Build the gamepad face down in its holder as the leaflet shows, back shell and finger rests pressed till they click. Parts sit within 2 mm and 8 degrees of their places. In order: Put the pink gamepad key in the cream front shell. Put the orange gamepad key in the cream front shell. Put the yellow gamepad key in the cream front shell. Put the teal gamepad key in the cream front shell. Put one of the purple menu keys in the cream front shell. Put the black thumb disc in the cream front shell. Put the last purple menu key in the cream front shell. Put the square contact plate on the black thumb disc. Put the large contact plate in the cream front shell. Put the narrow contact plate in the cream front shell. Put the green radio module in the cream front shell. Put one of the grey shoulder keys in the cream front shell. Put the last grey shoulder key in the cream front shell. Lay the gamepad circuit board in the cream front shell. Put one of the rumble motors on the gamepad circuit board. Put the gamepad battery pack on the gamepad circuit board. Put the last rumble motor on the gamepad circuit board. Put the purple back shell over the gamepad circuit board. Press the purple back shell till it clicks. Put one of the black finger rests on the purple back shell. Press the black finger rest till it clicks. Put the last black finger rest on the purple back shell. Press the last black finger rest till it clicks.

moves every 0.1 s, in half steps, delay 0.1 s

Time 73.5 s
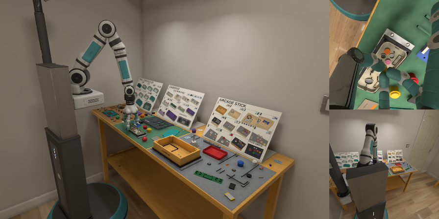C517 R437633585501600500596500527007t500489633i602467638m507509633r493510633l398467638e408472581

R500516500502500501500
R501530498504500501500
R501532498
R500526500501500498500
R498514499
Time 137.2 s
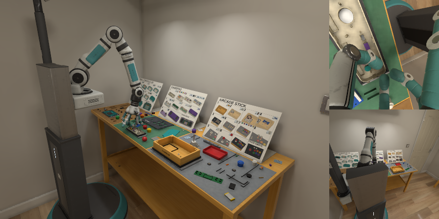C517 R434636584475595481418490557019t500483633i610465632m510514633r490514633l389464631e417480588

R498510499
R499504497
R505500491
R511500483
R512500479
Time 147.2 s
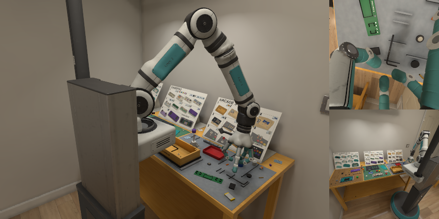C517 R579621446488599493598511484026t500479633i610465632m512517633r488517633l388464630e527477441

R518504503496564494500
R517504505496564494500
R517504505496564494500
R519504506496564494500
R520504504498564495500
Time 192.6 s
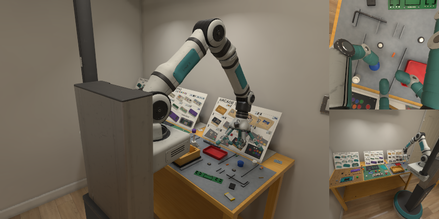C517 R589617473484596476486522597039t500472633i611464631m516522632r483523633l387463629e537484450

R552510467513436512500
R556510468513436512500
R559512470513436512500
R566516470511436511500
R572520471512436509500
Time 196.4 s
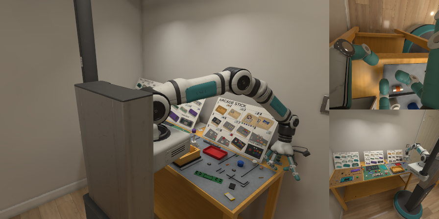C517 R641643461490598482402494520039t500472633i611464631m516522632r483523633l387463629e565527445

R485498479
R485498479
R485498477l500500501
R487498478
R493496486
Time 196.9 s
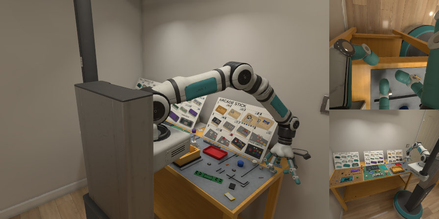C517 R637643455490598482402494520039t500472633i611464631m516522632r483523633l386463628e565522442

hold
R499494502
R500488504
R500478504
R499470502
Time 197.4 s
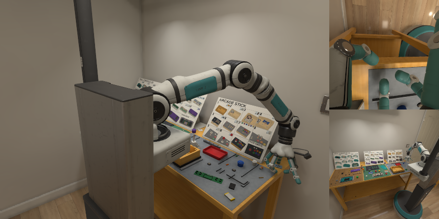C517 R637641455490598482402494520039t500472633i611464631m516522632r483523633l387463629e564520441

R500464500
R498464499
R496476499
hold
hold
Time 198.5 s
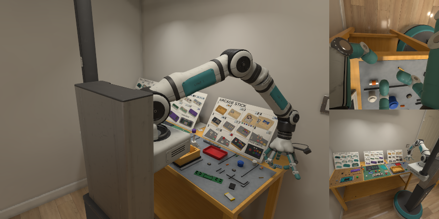C517 R631633450490598482402494520046t500469633i611464631m518525632r482525633l387463629e560508439

R424476463507520494500
R442478479510526491500
R464484499511532489500
R492494520510534491500
R517504537511530494500
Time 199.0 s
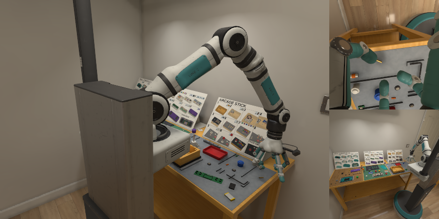C517 R615628444495599491408499539047t500469633i611464631m518525632r481526633l387463629e551491433

R543516554509524493500
R560524565509518495500
R568530568505512498500
R572532563503508497500
R568530557
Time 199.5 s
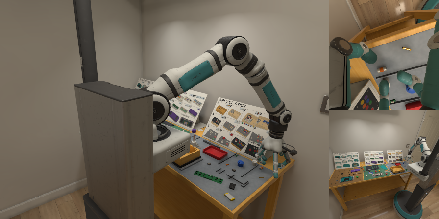C517 R628633459499600499418500558047t500469633i611464631m518525632r481526633l387463629e557501438

R560528550503502499500
R548522541
R539518533
R536516529
R535516527
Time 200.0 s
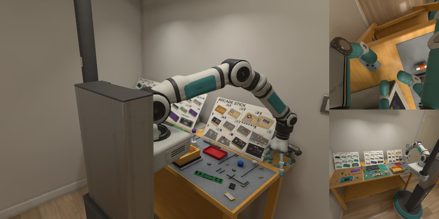C517 R643640472499600500420499560046t500469633i611464631m518525632r482526633l387463629e564521444

R522512520
hold
R499496497
hold
hold
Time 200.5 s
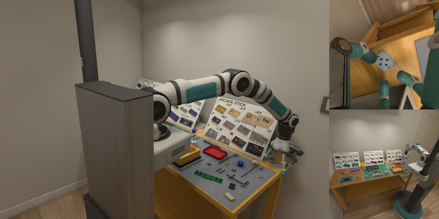C517 R648643476499600500420499559047t500469633i611464631m518525632r482526633l387463629e565529446

R498504499500498500500
R496510500500496500500
R496512500501496498500
R498512499501496498500
R498510499
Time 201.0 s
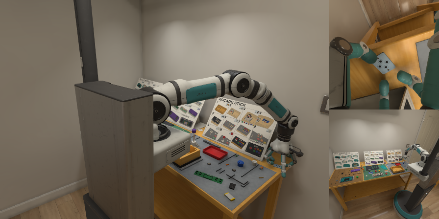C517 R648645476500600500418500558047t500469633i611464631m518525632r482526633l387463629e565530446

R498508499
R498506499
R496504499
hold
R498500499
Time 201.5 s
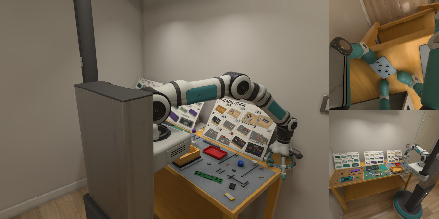C517 R648648476500600500418500557046t500469632i611464631m518525632r482526633l387463629e566532446

hold
Rt500502500i502499498m498497500r502497500
Rt500504500m498496500r502496500
Rm498496500r502496500
Rm497496500r503496500
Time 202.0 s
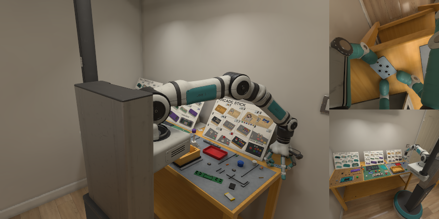C517 R648648476500600500418500557042t500470632i611464631m517523632r483524632l387463629e566532446

Rm500500501r503496500
Rt500502499i501500499m499499499r501499499
Rt500503499i498501501l503501502
Ri497501503l504502504
R496498499i497501502r500499499l504502504
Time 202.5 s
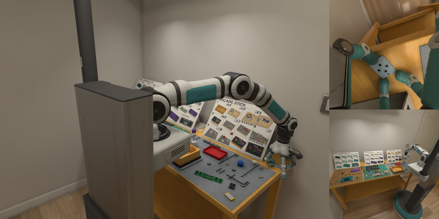C517 R648648476500600500418500557039t500471632i610464631m516522632r484522633l388463630e566532446

R496494499i499500501l506502505
R498488499l503501502
R498482499
R498480499l502501502
R498478499l504501503
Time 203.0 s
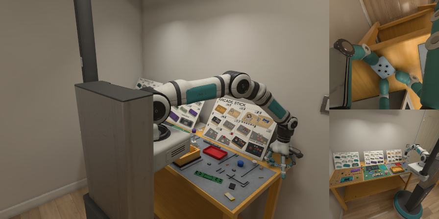C517 R648646476500600500418500557039t500472633i607465635m516522632r483523632l394466635e566531446

R498482499
Rl501500500
Rl501500500
hold
hold
R490498481
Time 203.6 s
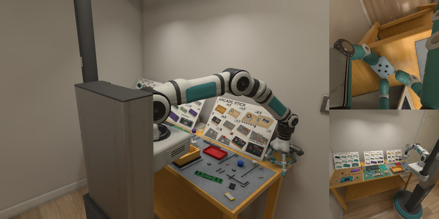C517 R648643476500600500418500557039t500472633i607465635m516522632r483523632l398467638e565528446

R480498464
R475496455
R469496453
R457494452
R443492454
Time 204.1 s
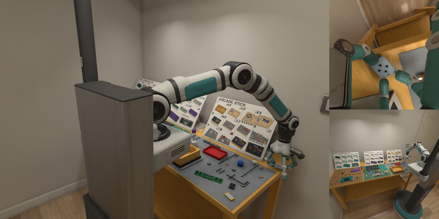C517 R643643467500600501418500557039t500472633i607465635m516522632r483523632l398467638e564520442

R433492456
R432492455
R432492454
R434492454
R441492459
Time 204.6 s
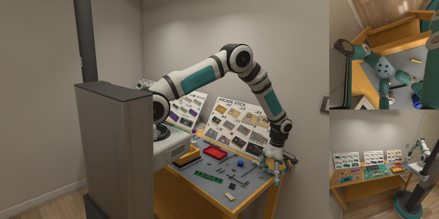C517 R627641455501600501418500557039t500472633i607465635m516522632r483523632l398467638e559504436

R451490465
R465480480499506502500
R477468493499516502500
R472462495500532500500
R462462493500550500500
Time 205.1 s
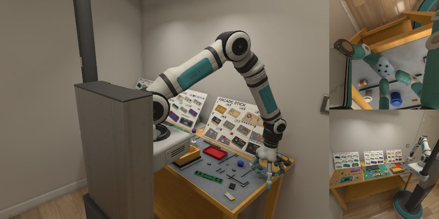C517 R615637448500600501421500561039t500472633i607465635m516522632r483523632l398467638e554494433

R458468492499562502500
R458476492499568502500
R460484493500570500500
R464486494500570500500
R465488495501570503500
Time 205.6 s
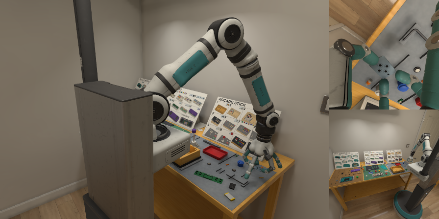C517 R606630446500600500461500592039t500472633i607465635m516522632r483523632l398467638e546485431

R466490493501570503500
R468490494500570500500
R468490494500570500500
R468492494499570502500
R469492492501570503500
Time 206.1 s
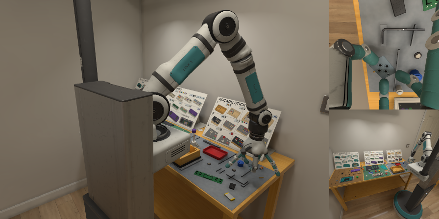C517 R596627445500600501533499595039t500472633i607465635m516522632r483523632l398467638e541479430

R470492494502570501500
R470494494500570500500
R468494494499570502500
R468494494499570502500
R470494494500570500500
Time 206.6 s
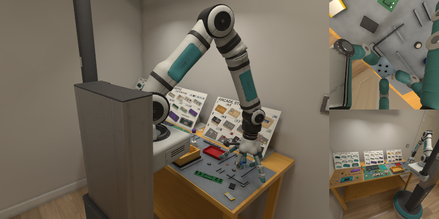C517 R588626443500600501584500554039t500472633i607465635m516522632r483523632l398467638e537476430

R468494494502570501500
R466494493502570501500
R467494491499570502500
R464496492499570502500
R464496494502570501500
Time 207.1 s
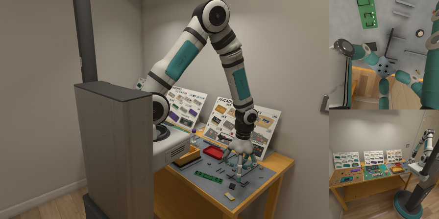C517 R579624442500600501600500490039t500472633i607465635m516522632r483523632l398467638e532472429

R462498493502568501500
R462498491499564502500
R464498492499556502500
R466500493500546500500
R473502493500534500500
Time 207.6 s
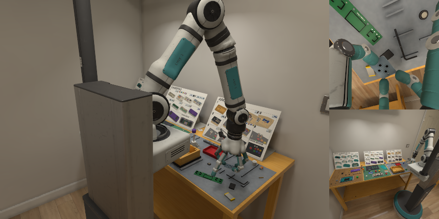C517 R570624440500600501579501438039t500472633i607465635m516522632r483523632l398467638e528469428

R478504496500522500500
R488502497499512502500
hold
hold
hold
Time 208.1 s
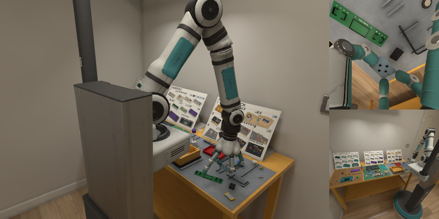C517 R565625439499600501562501421039t500472633i607465635m516522632r483523632l398467638e527469428

hold
hold
B500504500
B501509500
R496498500501500498500 B502516500
B502523500
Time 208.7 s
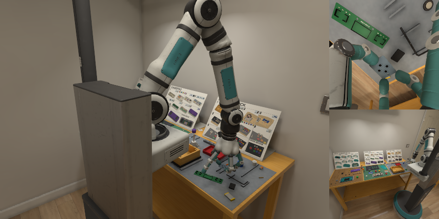C517 R564625441499600501562502421039t500472633i607465635m516522632r483523632l398467638e525469429

B502530500
R497498501t500503498i499500500m500498500r502499499 B503536500
B504541500
B504546500
Ri496502503 B504551501
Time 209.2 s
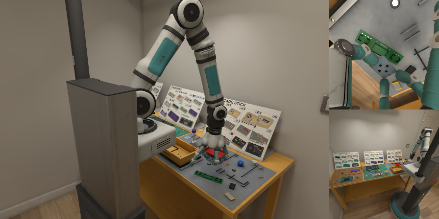C517 R551625455500600502562501421040t500473632i605465635m517522633r484523633l398467638e514469442

B505555501
B505559500
B505563500
B506567500
B506569501
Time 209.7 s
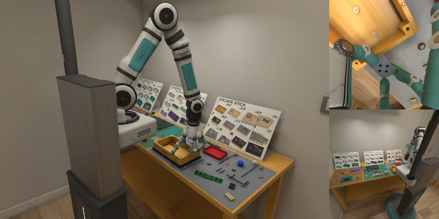C517 R530625480500600502562501421040t500473632i602467638m517522633r484523633l398467638e494469465

B506570501
Rt500502499m498498498 B506571500
B506572500
B506572500
B506571501
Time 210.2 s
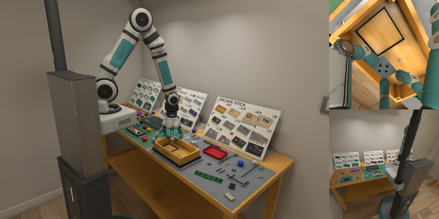C517 R504625510500600502562501422040t500472632i601467638m517522633r484523632l398467638e468469495

B506570501
B506568500
B506565500
B506562500
B505558500
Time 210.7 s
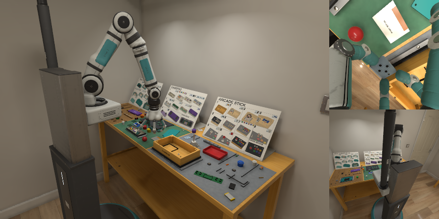C517 R479625538500600501562501422040t500472632i601467638m517522633r484523632l398467638e443469524

B505554500
B504550501
B504545501
B503539500
B503533500
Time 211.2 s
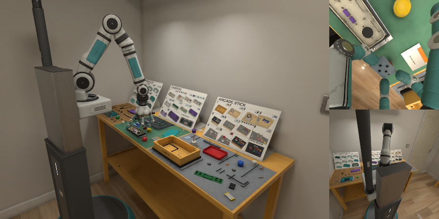C517 R461625559500600501562501422040t500472632i601467638m517522633r484523633l398467638e424469546

B502527500
B502520500
B501514500
B501507500
hold
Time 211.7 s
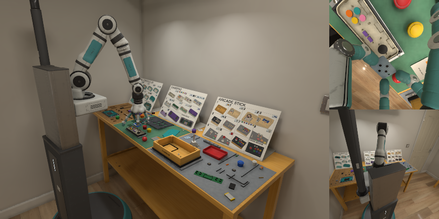C517 R453625568500600501562501422040t500472632i601467638m517522633r484523632l398467638e415469556

hold
hold
hold
Rr500498499
hold
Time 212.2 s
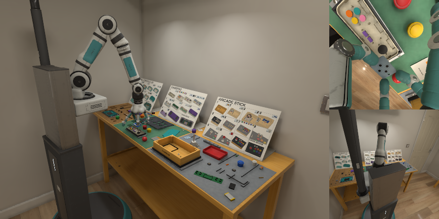C517 R453625568500600502562501422040t500472632i601467638m517522633r484523632l398467638e415469556

hold
R498516499
R498536499
R500552500
R500556500500502500500
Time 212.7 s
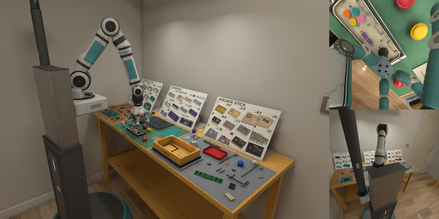C517 R453630568500600501562501422039t500472632i601467638m516523632r483523632l398467638e418471557

R498548499
R498534499
R498518499
hold
hold
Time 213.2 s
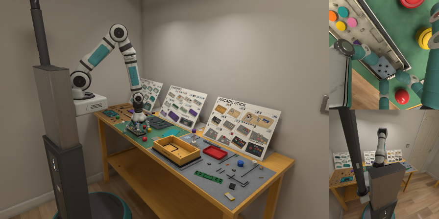C517 R453640568500600501562501421039t500472632i601467638m516523632r483523632l398467638e428479560

hold
R499502497
R497508497501500498500
hold
R498502499
hold
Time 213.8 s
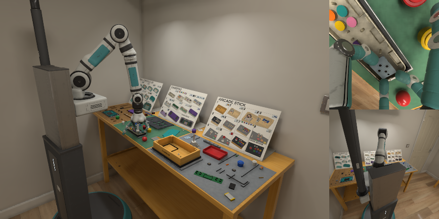C517 R453641568500600502562501421039t500472632i601467638m516523632r483523632l398467638e429480560

R498502499
hold
hold
hold
Rt500501500m499499500r501499500
Rt500501500m500499500r500499500
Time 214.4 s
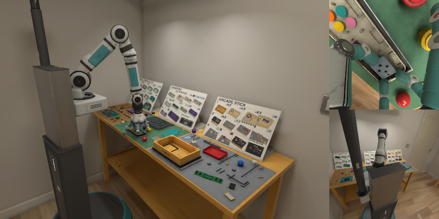C517 R453642568501600502562501421039t500472632i601467638m516523632r483523632l398467638e430480561

Rt500499500m500501500r500501500
Rm501501500r499501500
Rt500498500m501502500r499502500
Rt500498500
Rr498502500
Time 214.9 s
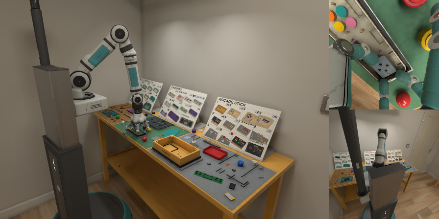C517 R453642568501600502562501421041t500471633i601467638m517523633r483523632l398467638e430480561

hold
R501496498
R501492498
R499488497i504499497r500500501l496499498
R498484499i507497494m501500500l493498495
R498480499i509497493l492498494
